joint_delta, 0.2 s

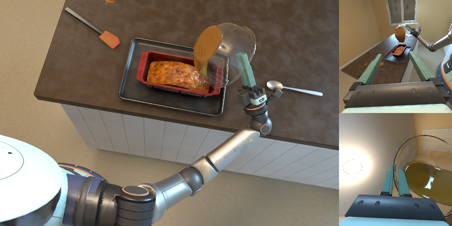R joints 26 26 38 73 -50 73 12, 509 -455 1198, 58 48 66, 49 44 -75, 10. L joints 18 45 31 133 -67 78 -17, 348 201 1234, 44 -88 -16, -90 -44 -3, 80. Torso joints 376. Camera -8 -280 1995, 37 0 -93, 16 -99 6

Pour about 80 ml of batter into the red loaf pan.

R503487505495515495495490 L498498503501501501499500 T501
